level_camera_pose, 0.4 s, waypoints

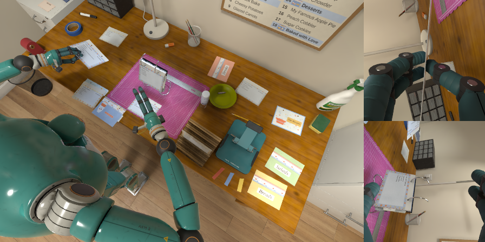R -179 665 331, -48 15 86, 3 -98 18, 120, tips 0 -69 145, 12 68 147, -12 68 146. L -549 743 648, 78 35 51, -37 93 -8, 0, tips 0 8 145, 12 -4 146, -12 -5 146. Base. Camera 948, -1 94 35, 100 1 0
R455666333452515586503402518120t500500500i500500500m500500500 L363686412578535551463593492000t500500500i500500500m500500500 B500500500

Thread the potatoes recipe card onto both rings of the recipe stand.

R455666333451515586503402518120t500499499m500500501 L387669422577543547468590470000t500485492i500513493m500512494
